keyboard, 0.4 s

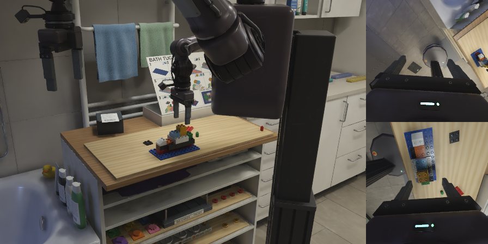R 1 474 1323, 0 100 0, -52 0 86, 78. L -278 194 805, 0 100 0, 21 0 98, 110. Base. Camera 618, 0 35 94, 100 -1 0

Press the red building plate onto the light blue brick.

R> d11 r2 w67 e14
